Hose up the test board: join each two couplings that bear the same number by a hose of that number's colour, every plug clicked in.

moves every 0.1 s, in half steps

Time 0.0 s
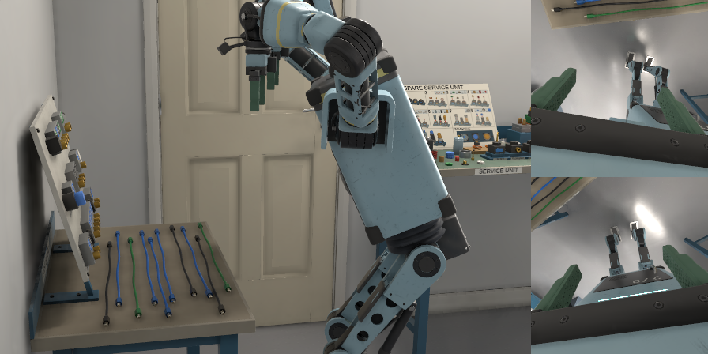C513 R507559767501600499511501599110e510524842 L496562692499600501510499599110e548522635

hold
Re491510496
Re481522495
Re477528492
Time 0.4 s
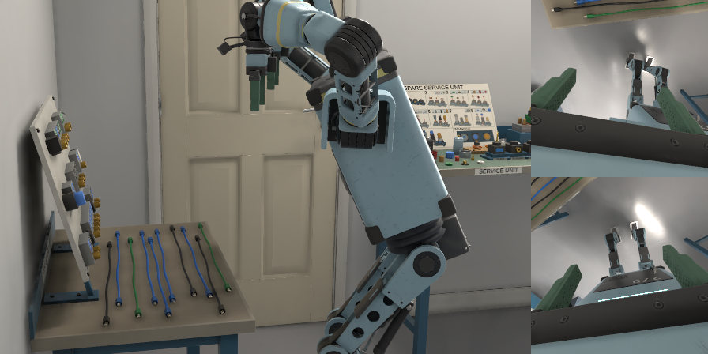C513 R507559767501600499511501599110e508527841 L496562692499600501510499599110e548522635

Re482524492
hold
hold
hold
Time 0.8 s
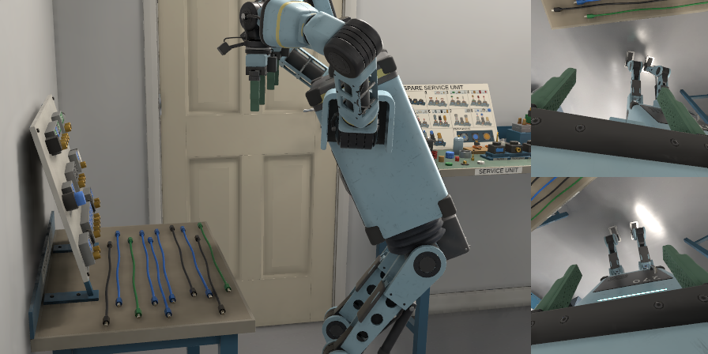C513 R507559767501600499511501599110e506530840 L496562692499600501510499599110e548523635

B503502504
B509508513
B517516524
B524523534
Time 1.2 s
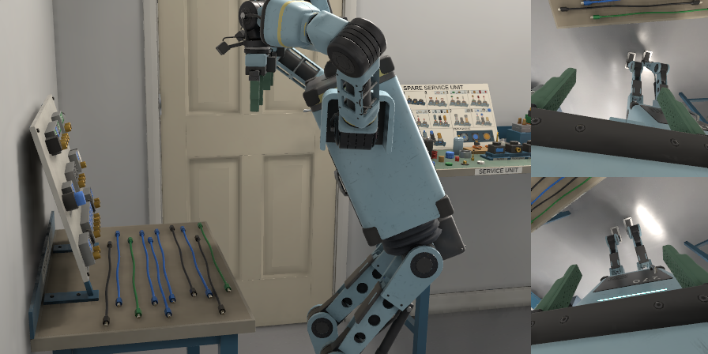C513 R502559760500600499506501600110e499530834 L495562684499600500505500600110e549522631

B530529542
B533533548
B535534551
B535534551
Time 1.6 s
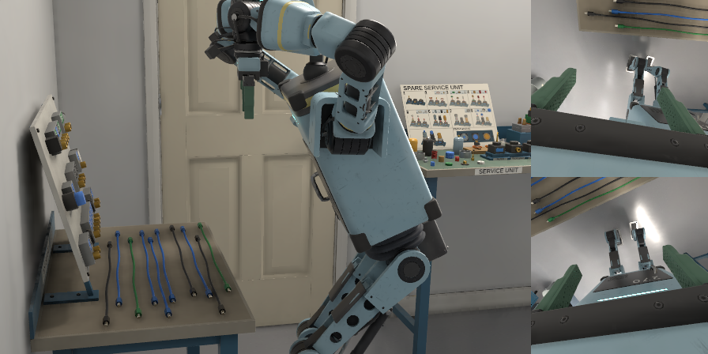C513 R486559734501600500491500600110e474530810 L491562658499600501491499600110e552523615

B533532549
B529529543
B524523535
B517517525
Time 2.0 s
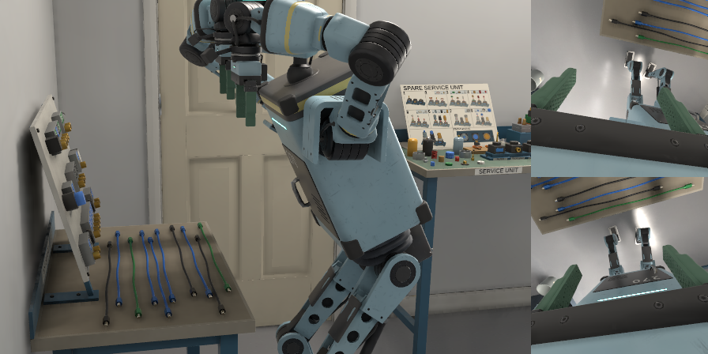C513 R477559711501600500479500598110e454530783 L490563637499600501478499598110e557523601

B509509514
hold
hold
hold
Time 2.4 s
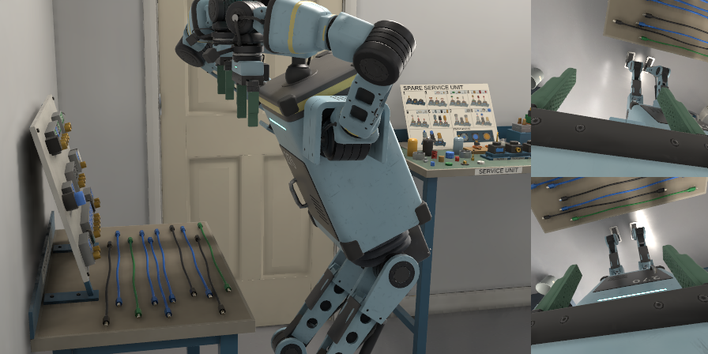C513 R476559710501600500477501597110e451530778 L491562635499600501477499597110e558523598

hold
hold
hold
hold
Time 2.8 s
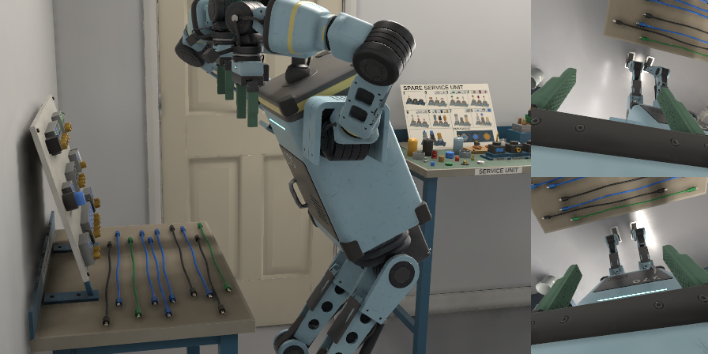C513 R476559709501600500477500597110e451530778 L491562635499600501477499597110e558523598

hold
R486516508502506503500e503494517 L497510479495498507500
R470534517504512507494e505490529 L493520451490496515494
R456548525504518511500e498500538 L493530423485494522500
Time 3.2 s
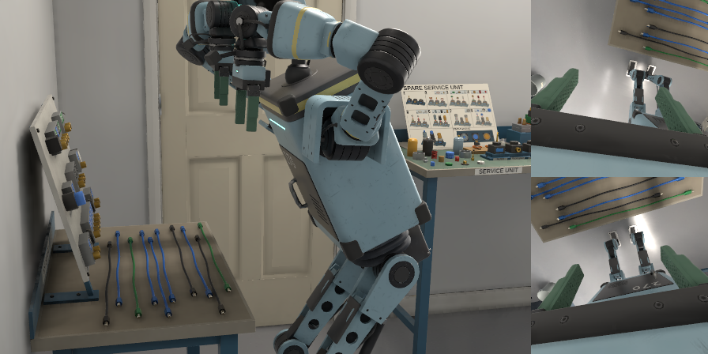C513 R472564712497600502483498599104e452529782 L490565628492600495475502597104e561526596

R449558531506522515496e493510536 L498534402479492528496
R447560532506524515500 L502532393476490527500
R452554529505522513496 L504528397477490524496
R467536519505514509500 L505518431485492518500
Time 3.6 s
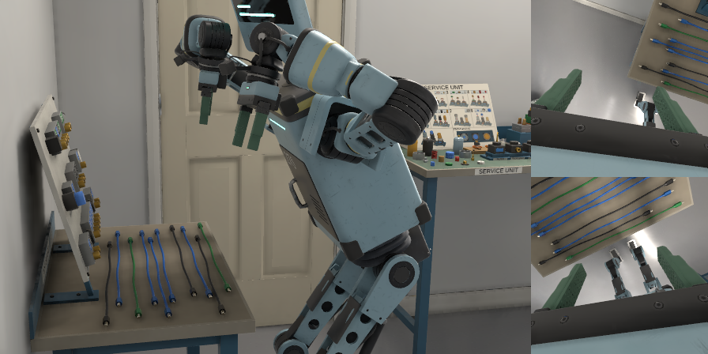C513 R461576719488599507500493600097e450532789 L491572606474594480467511594097e567549585

R484518509503506505500 L502508467492496509500
R494508506 L502502483493498504500
R494506506501502502500 L503502485
R493506504501504502500 L503504485497500502500
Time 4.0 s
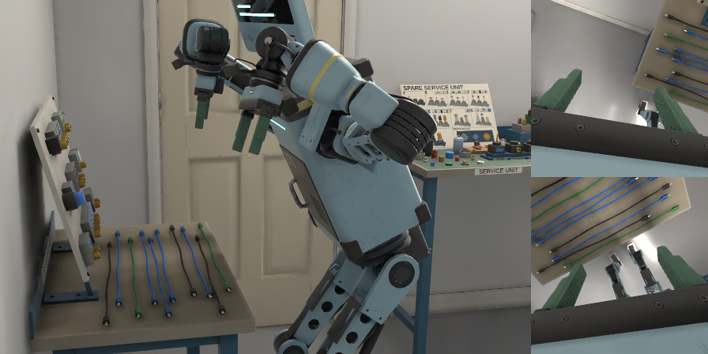C513 R459578720486599509503492600097e449533790 L491573602471593476465514593097e567558582

R494508501 L502504483495498503500
R495508503501502502500 L501502486496498505500
R494508506501502502500 L501502486
R494508506501504502500 L503502485497500502500
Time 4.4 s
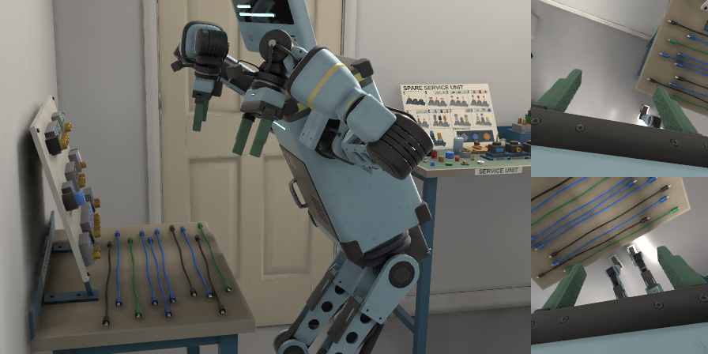C513 R458580721485598510505491599097e449534790 L492573599469591473464515592097e565565581

R493508504 L503504485495498503500
R493506504501502502500 L499502489495500503500
R493506504499502503500 L492498493495502503500e522478506
R495508503499504503500 L495498491494502501500e551446517
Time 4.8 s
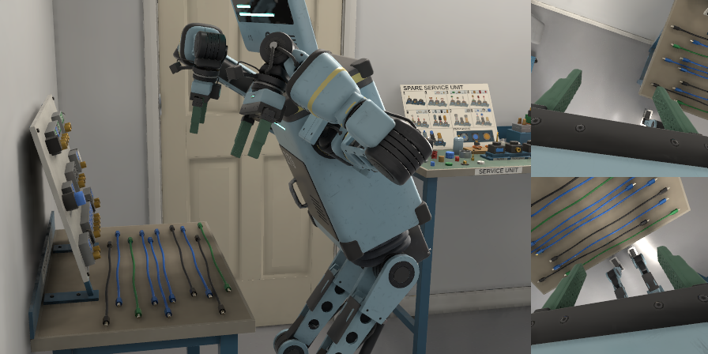C513 R456581721484598510507491599097e448534791 L491573596467589470464518592097e564567580

R496508505501504502496 L506504483498498504496e573444528
R489516509502506503500 L515512462496494509500e591456538
R477526513504510507500 L515514437490494515500e598462548
R470534517505512509500 L513512421484496516495
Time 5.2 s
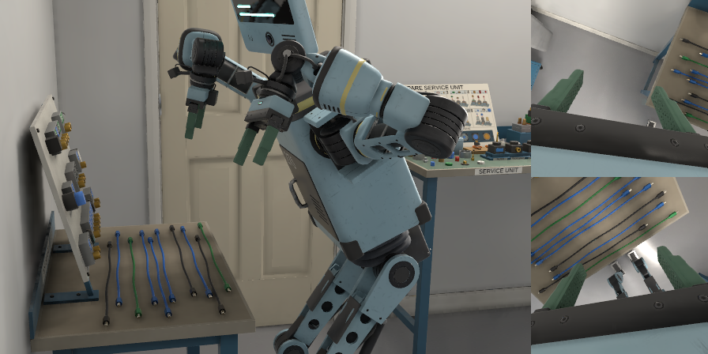C513 R453586724481597513514489598097e448536792 L493575586461584463460521589088e583556588

R468540520503514510500 L513510410477498520500
R465546524503516510500 L515510397471500521494
R466546526504516511489e497510511 L516504390463502523500
R466546526506516510482 L514496386456504523493
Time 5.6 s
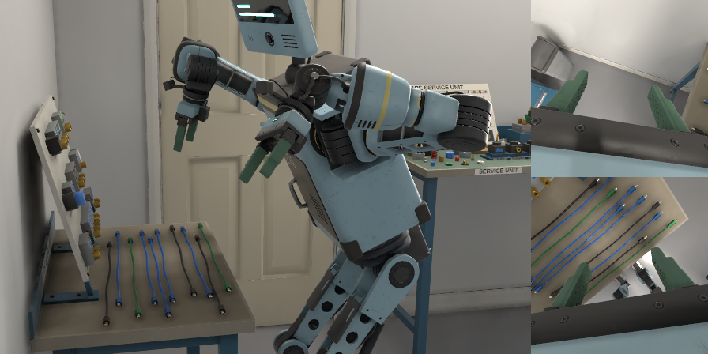C513 R446596729475595519526488596076e446539795 L497576563448565445456535583075e599556598

R465548524504518511500 L510486391446510522500
R462552526505518513493 L503476400435518519493e534532524
R465550527507518512500 L490472430431524512500e523542512
R468546525506516510494 L478470464430528505494e513546502
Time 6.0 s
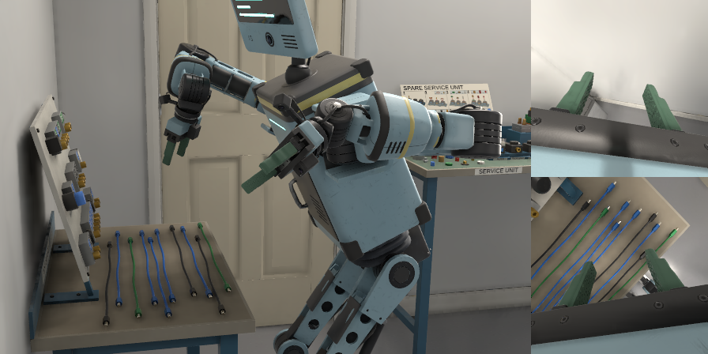C513 R438607735470592527540487591062e444543796 L497572545433529431461566565062e607562604

R472540523503514510500 L462472501429534501500e504550495
R475536521502514508495 L451476530432538497495e498550492
R476534518502512508500 L441484559435540495500e494550490
R477530516502510508496 L437492579438542492496e490548487
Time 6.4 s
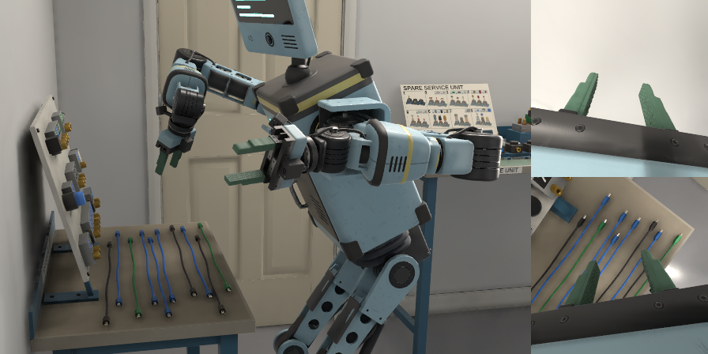C513 R432615739467589532549488586053e443547797 L486568554415499447478592533053e607573602

R481526515504510507500 L439502595442544491500e488544486
R483524514503510505496 L444508603449544492496e486536487
R485522511503508505500 L450516606454542492500
R488522511503508505497 L455520608458540491497
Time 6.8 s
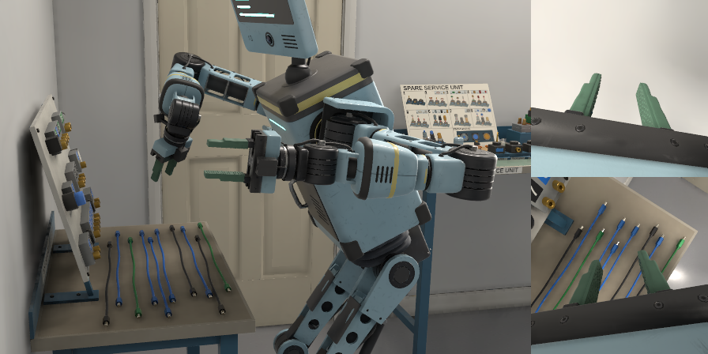C513 R429620742466587536556488582046e442550797 L474570576403491479491600501046e604581599

R487514510501506506500 L461522609462540494500
R488518511502506503497 L466530611464540493497
R490518510502506503500 L473532610465540495500
R490516510502506503497 L478534611465542495497
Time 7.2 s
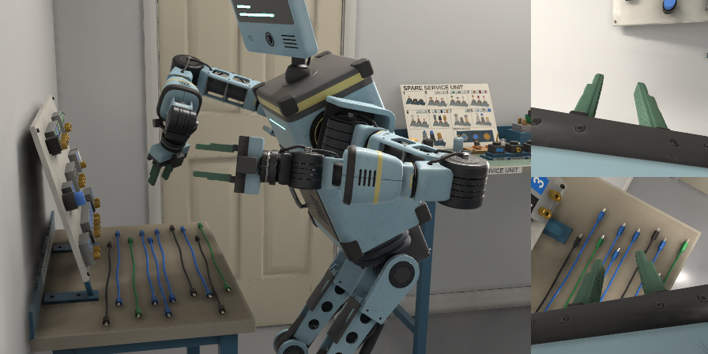C513 R426624745465585539560488579040e441552797 L467577601401494511492597476040e599584596

R490516510500506504500 L484538610468542495500
R489514509500506504497 L490540609468542495497
R492514509502504503500 L498544609468542495500
R492514509502504503497 L502548609468542495497
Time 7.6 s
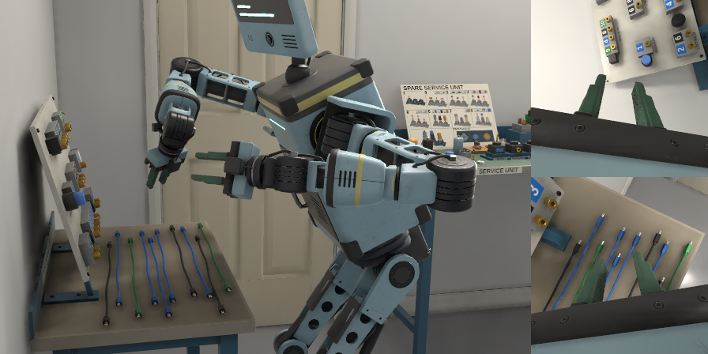C513 R424627747464584541563489577034e441554797 L465586625409504542484589457034e592584591

R492516509502506503500 L507550606469544497500
R492516509502506503497 L512554603469546497497
R491516508502506503500 L519556602467548498500
R489514509500506504497 L527560600466550496497
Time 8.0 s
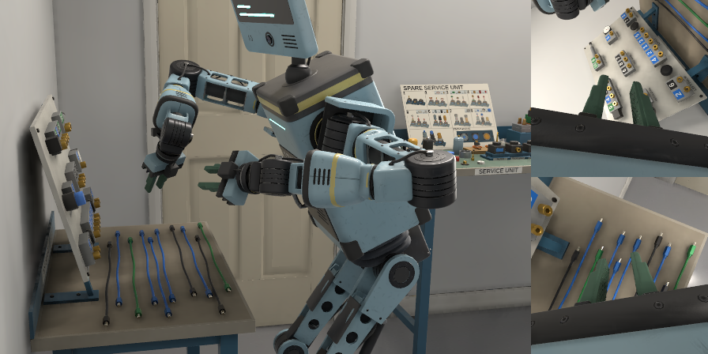C513 R422631749464582544567490573028e440556796 L468598648430520568467577445028e581581585

R490514510502506503500 L533564594464552497500
R490516510502506503500 L537570589463554500500
R489518509502506503500 L539572581460558502500
R488518511502506503500 L542572570457560501500
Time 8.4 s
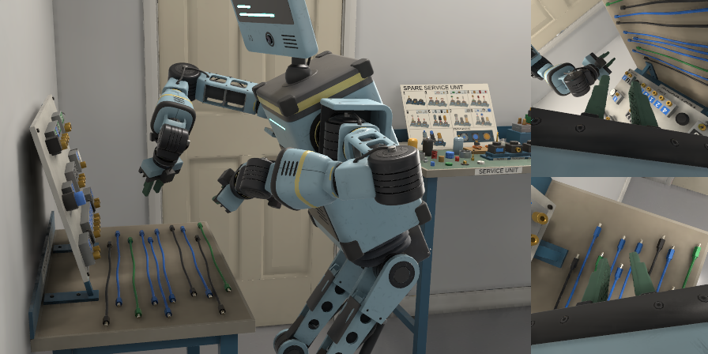C513 R420634751464580547571491570028e440558796 L477614666462542583443560444028e564578580

R486518512500506504500 L539566556455560502500
R486518512501506506497 L535558542452560504497e390484496
R488518511503506505500 L525546525451560507500
R488518511502506503500 L514536508449558508500
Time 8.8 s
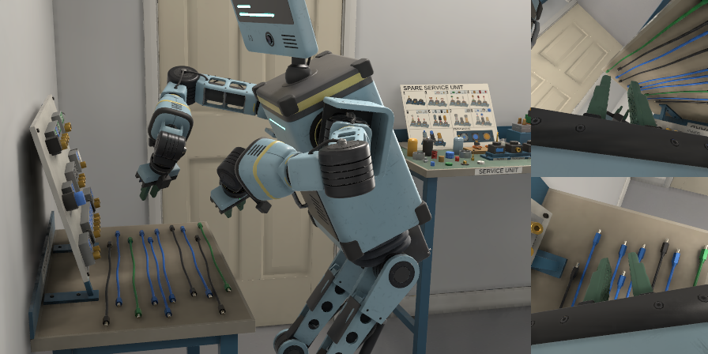C513 R417638754463578550574493567025e439561796 L483625674496570572418539458025e540575579

R486518512502508503500 L499532494448554509500
R486518512500508504500 L483528482446552510500
R485518511501506506500 L463528471443550509500e387456543
R485520513503506505500 L448532461440546511500e392454552
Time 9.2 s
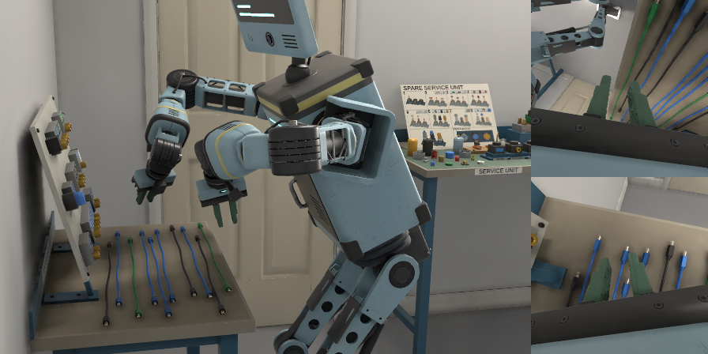C513 R414642756463576553578495562025e439563796 L478632669512593535404519482025e516568585

R485520513503508505500 L429536453439542514500e398456563
R486520512502508503500 L418536448437538515500
R485520511502508503500 L409538446436532513500
R485520513501508506500 L405540446438524512500
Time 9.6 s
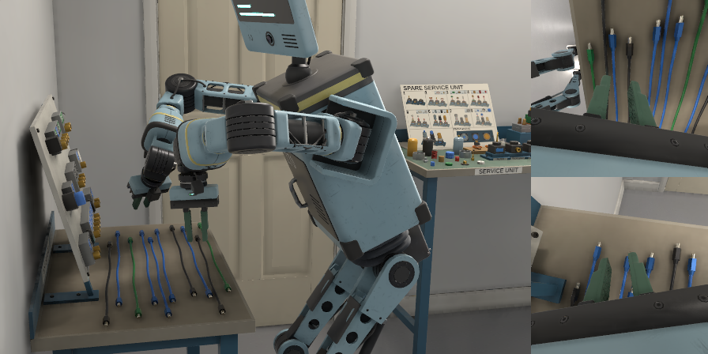C513 R410647759464574556582496557025e438566795 L460640658506599486400506503025e495560600

R486520512501508506500 L403540447441518513500e423492583
R486520512503508505500e498510492 L404542449441514513500
R485520511503508505500 L406544448441510513500
R485518511501508506500 L410544450442506512500
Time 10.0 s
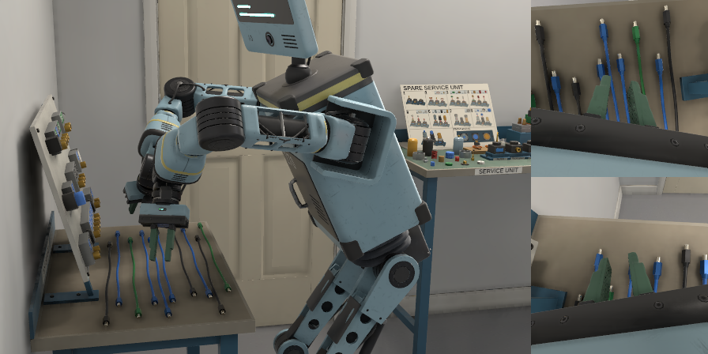C513 R407651762465572560586499552025e438569793 L439649647494583444401501511025e479561619

R489518509502506503500 L433536460456502507500
R494510506 L462524473471500505500
R498504501501502502500 L485514486486498503500
hold
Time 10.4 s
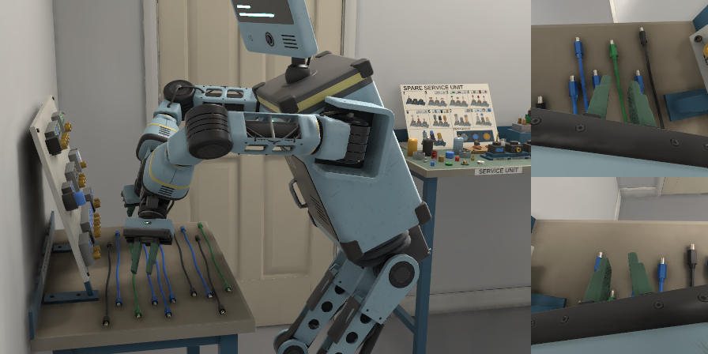C513 R406653763465570562587500550025e437571792 L431653642492570429401500511025e472567631

R500500500 L500502500
L500502500
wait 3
L502502499
hold
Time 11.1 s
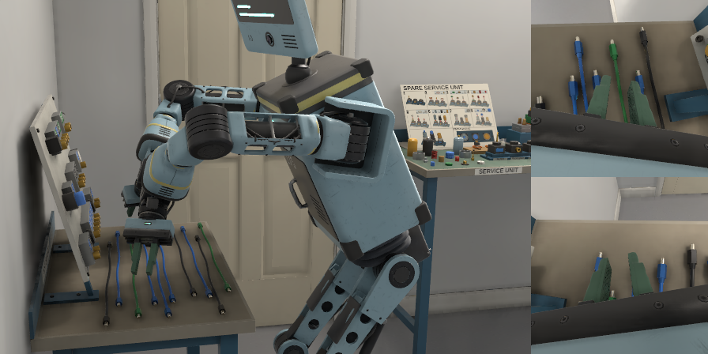C513 R406653763465570562587500550025e437571792 L431653642492571430401500511025e472567631

hold
hold
R477510499500500500503 L478508489500500500497e500522496
R452520497 L456518479e498538497
R444532495 L449530474
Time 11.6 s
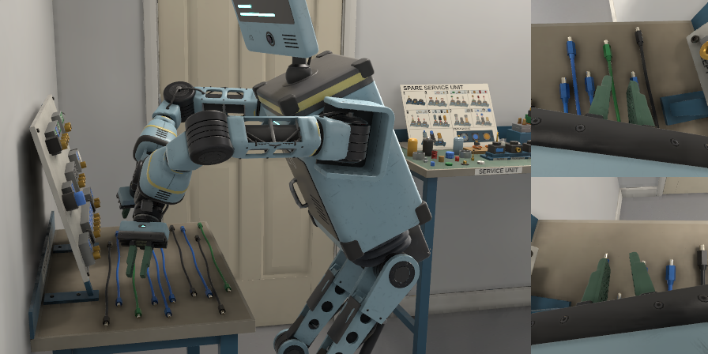C513 R401655763465570562587500549028e437573791 L427655640493571430401500510022e472572630

R449540495 L451536475
R462546498 L465540483e496548509
R477548499 L479544491e500552504
R491540500 L491538496e500540504
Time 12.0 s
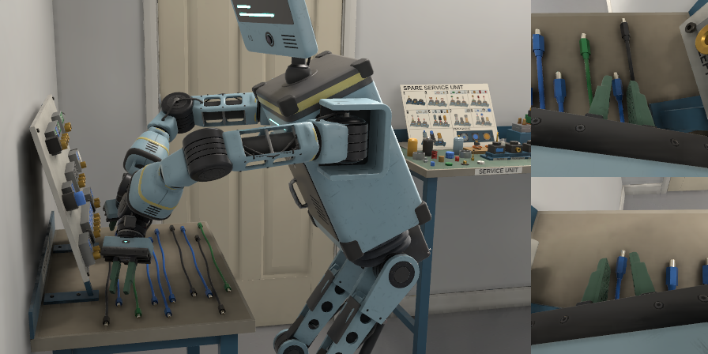C513 R392665762465570562587500549028e437581786 L419664636493571430401501510022e471581632

R497528499 L497526499
R500516500 L500516500
R500508500500500500472 L500508500500500500478
R501504497 L499504503
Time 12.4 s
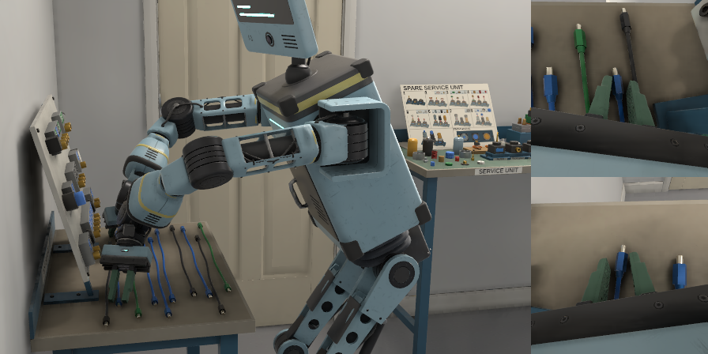C513 R392669762465570562587500550025e437584784 L419668636493571430401500510019e471585633

hold
R499504498
R499500498497498499500 L499500503
R499480498494496501500 L503478501500502500500
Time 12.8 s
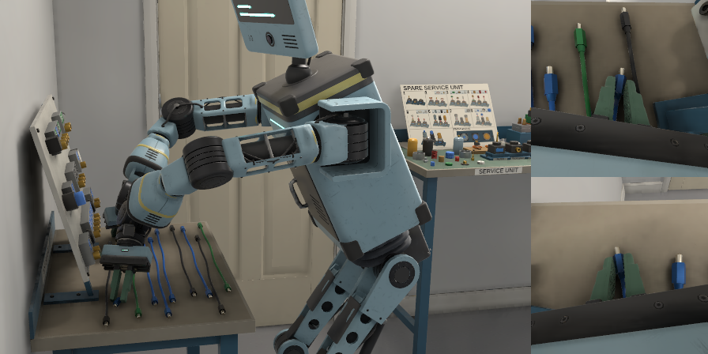C513 R392669761465571561587500550013e437584784 L419668636493571429401500510014e471585633

R500456500489492501500 L505450502502506499500
R507432501483484503500 L506420506502512499500
R514424497480478505500 L504408511503520498500
R516434488475476505500 L498412517504524495500
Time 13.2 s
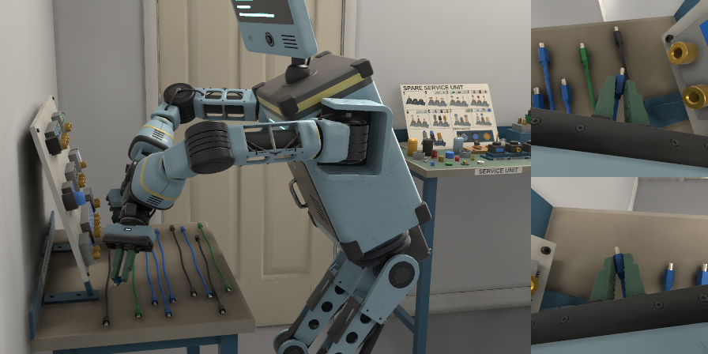C513 R394656761457576548580508559013e438572796 L419653637486572432402501520014e473573627

R519452480474474503500 L489424522504526495500
R521464468475474505500 L484430528504530495500
R521470451475474505500 L482430529504532495500
R522476433475474505500e506484515 L480428530506532494500
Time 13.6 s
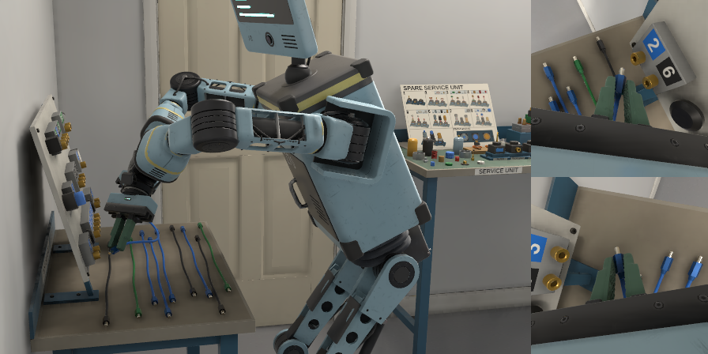C513 R398647754447582523567523571013e441566808 L416636643475575439409503541014e476562624

R524480420472474504500 L480428530506534494500
R523482407472474504500 L480428530506534494500
R521484403474474503500 L478430531506534494500
R519486400473474506500 L479428528506536494500
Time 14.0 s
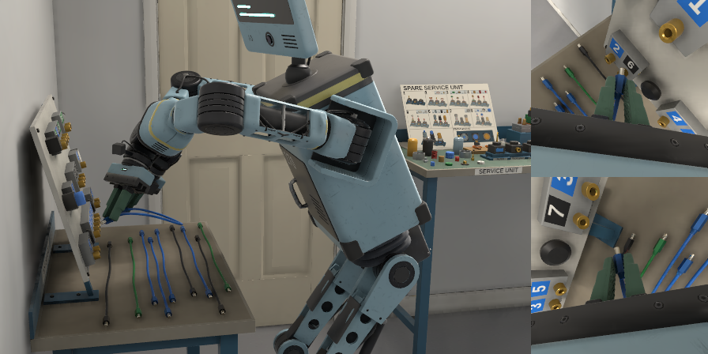C513 R403643734443582496552540576013e441565807 L412621650464579450423505563014e480553621

R521488399473474506500e493510476 L481430527507536496500e523464487
R521488399473472506500e491510473 L481432527507534496500e519466489
R519488400472472504500 L480432525504534495500e517472493
R518492402472474504500 L479436523504534495500e513478495
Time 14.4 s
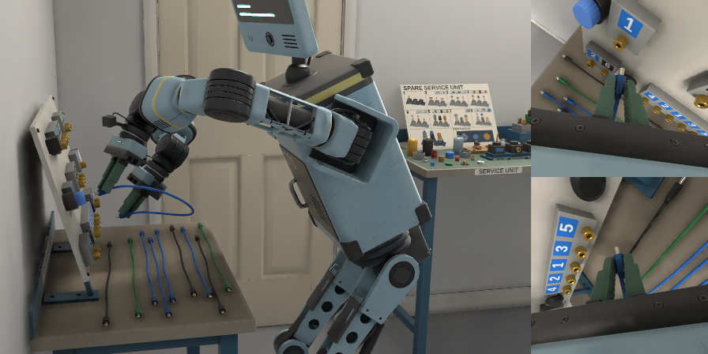C513 R408640712443576469534557575013e439568801 L407605655455582465442504582014e484546619

R515490404473474506500 L479436523507534496500
R514490407475474505500 L482440522507532496500
R512488408472474504500 L482440522504530495500
R510488405472474504500 L479434523504530495500
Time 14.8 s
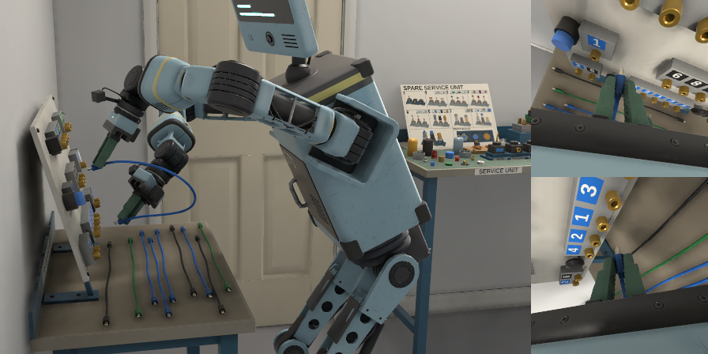C513 R411638691450566444518572567013e438575795 L403592660452585480464502593014e486542618

R509488403477476504500e496530456 L478430526504526495500
R508488420486484503500e497516454 L484438521503518498500
R505490444492492502500e499508462 L490454515
R500494472 L494474510
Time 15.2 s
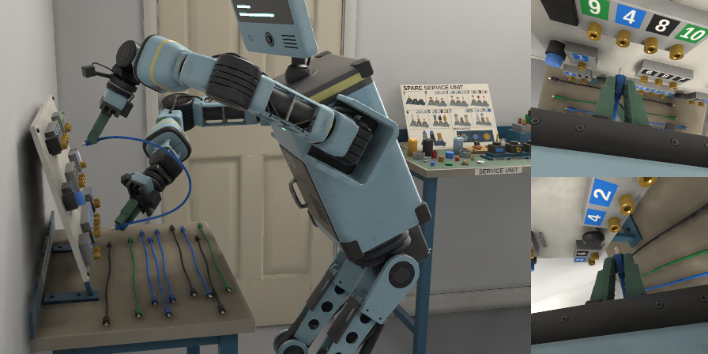C513 R413636674456557430509580560013e437580786 L400579665451587489477500597014e486539622

R501498493
hold
L502500499500502500500
hold
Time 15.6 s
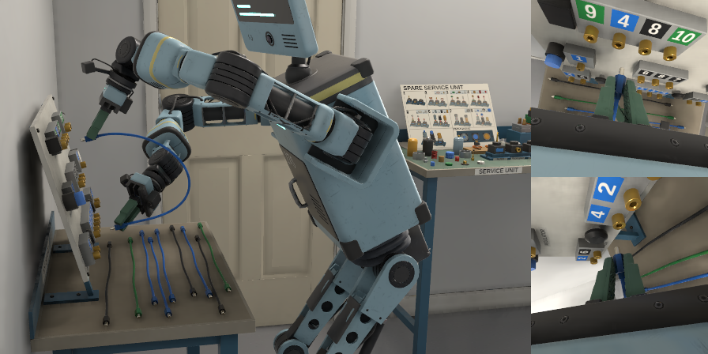C513 R413635673456557430508580559013e437580785 L399578665451587489478500598014e485539622

L500500500500500500500
hold
hold
hold
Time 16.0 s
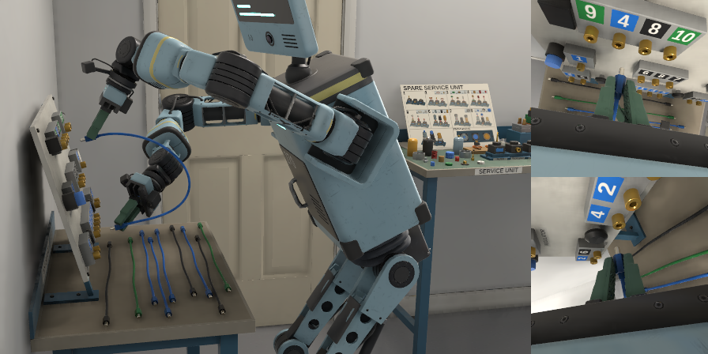C513 R413635673456557430508580559013e437580785 L399578665451587489478500598014e485539622

hold
R492506507 L493494488501500497500
R485512513 L487490477
R479512507499500498500 L480494481501500497500
